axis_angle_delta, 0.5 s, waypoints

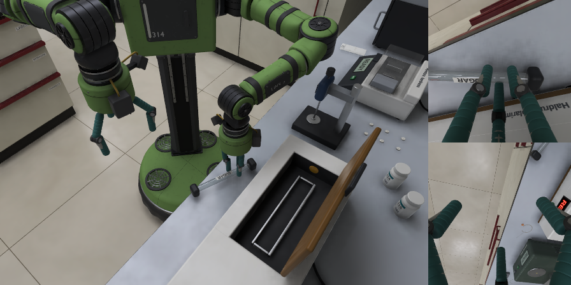R 554 -108 268, 0 0 -100, 0 100 0, 102. L 506 141 31, 9 4 -100, -78 63 -5, 24. Camera 974 23 720, -63 8 -77, 13 99 0

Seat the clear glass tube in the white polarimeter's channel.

right position: 0.0 0.0 0.0
left position: 2.0 1.5 11.9; rotation: 0.00 -0.02 1.00 9.2; gripper: 1.2
